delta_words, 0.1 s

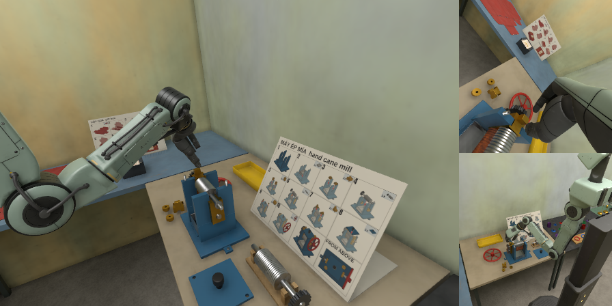R -154 322 734, 31 94 15, -45 0 90, 15, tips 20 33 149, 20 80 150, 8 52 89, -13 48 80. Base. Camera 553, -4 38 92, 99 10 0

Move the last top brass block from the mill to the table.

R right 1 down 21 near 1 tipaway 0t500500500i500500500m500500500r500500500 B500500500
